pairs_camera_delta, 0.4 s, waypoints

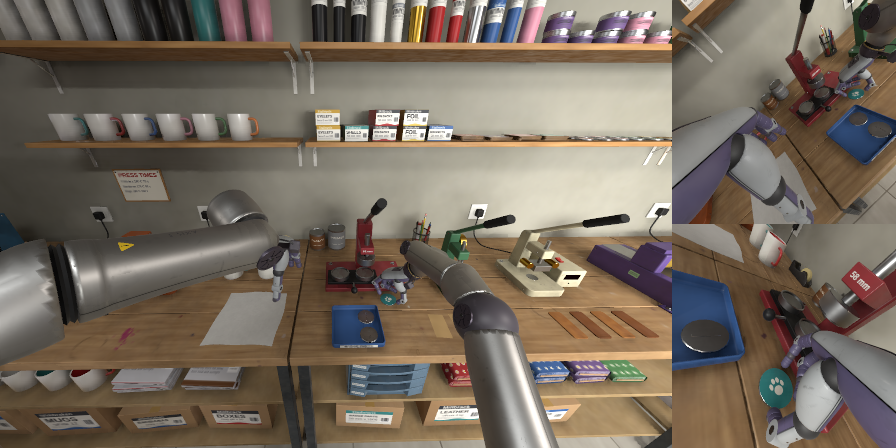R 199 273 837, 1 90 43, -69 -31 66, 34, tips 17 12 127, 26 89 128, 6 36 99, -11 31 88. L -125 135 565, 0 90 44, -17 43 -88, 106, tips 17 12 136, 28 -115 137, 5 -116 138, -18 -116 134. Camera 625, 0 -90 -44

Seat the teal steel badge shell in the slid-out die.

R: position x=+0 y=+10 z=+4 rotation rx=+0.1 ry=+0.0 rz=+0.0 grip=-3 thumb thumb_x=+0 thumb_y=+2 thumb_z=-4 index index_x=+0 index_y=-3 index_z=-5 middle middle_x=+0 middle_y=+0 middle_z=+0 ring ring_x=+0 ring_y=+0 ring_z=+0 | L: position x=+0 y=+0 z=+0
